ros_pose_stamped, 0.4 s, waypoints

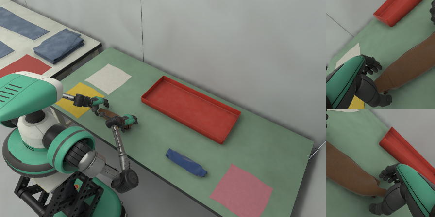R 455 -113 25, 10 0 -99, 99 5 10, 71, tips 15 4 124, 21 90 126, 4 90 126, -12 90 122, -27 91 109. L 454 105 27, 9 -2 -100, -99 8 -9, 70, tips 15 -4 124, 21 -90 125, 4 -90 125, -13 -90 122, -28 -92 108. Base. Camera -198 -805 1274, 55 36 -76, 58 -82 3
right_pose: {position: {x: 0.4554, y: -0.1133, z: 0.0254}, orientation: {x: 0.689, y: 0.723, z: 0.035, w: 0.037}}
right_gripper: {position: 0.0707}
right_thumb: {thumb_x: 0.0145, thumb_y: 0.0042, thumb_z: 0.1243}
right_index: {index_x: 0.0211, index_y: 0.0900, index_z: 0.1256}
right_middle: {middle_x: 0.0039, middle_y: 0.0899, middle_z: 0.1256}
right_ring: {ring_x: -0.0122, ring_y: 0.0903, ring_z: 0.1218}
right_little: {little_x: -0.0272, little_y: 0.0905, little_z: 0.1087}
left_pose: {position: {x: 0.4540, y: 0.1048, z: 0.0269}, orientation: {x: -0.676, y: 0.735, z: -0.039, w: 0.026}}
left_gripper: {position: 0.0703}
left_thumb: {thumb_x: 0.0151, thumb_y: -0.0044, thumb_z: 0.1240}
left_index: {index_x: 0.0207, index_y: -0.0896, index_z: 0.1254}
left_middle: {middle_x: 0.0038, middle_y: -0.0897, middle_z: 0.1249}
left_ring: {ring_x: -0.0126, ring_y: -0.0901, ring_z: 0.1216}
left_little: {little_x: -0.0280, little_y: -0.0924, little_z: 0.1081}
base: {forward: 0.0000, left: 0.0000, turn_left: 0.000}

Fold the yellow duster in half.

right_pose: {position: {x: 0.4459, y: -0.1082, z: 0.0707}, orientation: {x: 0.693, y: 0.721, z: 0.009, w: 0.010}}
right_gripper: {position: 0.0747}
right_thumb: {thumb_x: 0.0146, thumb_y: 0.0020, thumb_z: 0.1243}
right_index: {index_x: 0.0211, index_y: 0.0918, index_z: 0.1255}
right_middle: {middle_x: 0.0039, middle_y: 0.0913, middle_z: 0.1255}
right_ring: {ring_x: -0.0122, ring_y: 0.0923, ring_z: 0.1217}
right_little: {little_x: -0.0276, little_y: 0.0930, little_z: 0.1081}
left_pose: {position: {x: 0.4431, y: 0.1151, z: 0.0718}, orientation: {x: -0.687, y: 0.727, z: -0.012, w: 0.003}}
left_gripper: {position: 0.0753}
left_thumb: {thumb_x: 0.0152, thumb_y: -0.0013, thumb_z: 0.1239}
left_index: {index_x: 0.0206, index_y: -0.0915, index_z: 0.1253}
left_middle: {middle_x: 0.0038, middle_y: -0.0916, middle_z: 0.1246}
left_ring: {ring_x: -0.0126, ring_y: -0.0919, ring_z: 0.1215}
left_little: {little_x: -0.0277, little_y: -0.0935, little_z: 0.1082}
base: {forward: -0.0001, left: -0.0002, turn_left: 0.000}
